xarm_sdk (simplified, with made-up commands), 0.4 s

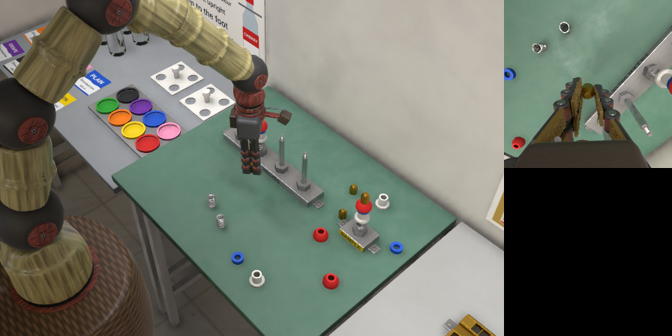R 564 -7 129, 0 -1 -100, 77 64 0, 19. Base. Camera -88 -809 1203, 43 53 -73, 76 -65 -3
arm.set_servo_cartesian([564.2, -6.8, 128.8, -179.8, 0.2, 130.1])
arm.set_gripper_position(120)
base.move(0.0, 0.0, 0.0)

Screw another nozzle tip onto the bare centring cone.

arm.set_servo_cartesian([632.1, 54.9, 172.9, -179.9, 0.1, 161.8])
arm.set_gripper_position(0)
